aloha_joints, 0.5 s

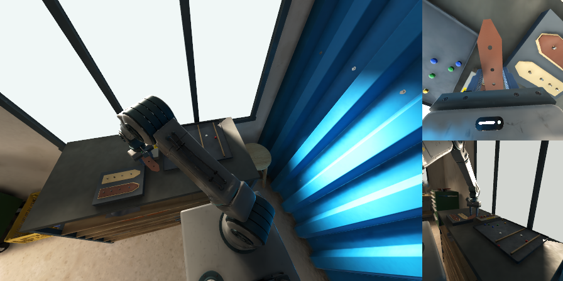R joints -44 49 -5 87 5 44 2, 498 379 83, 0 0 -100, -58 81 0, 45. Torso joints 542. Base. Camera -2 132 769, 62 -15 -77, -24 -97 0
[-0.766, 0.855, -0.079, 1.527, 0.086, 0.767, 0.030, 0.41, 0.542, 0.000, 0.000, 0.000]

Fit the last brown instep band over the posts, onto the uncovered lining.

[-0.831, 1.010, 0.089, 1.203, -0.092, 0.930, -0.384, 0.32, 0.542, 0.000, 0.000, 0.000]
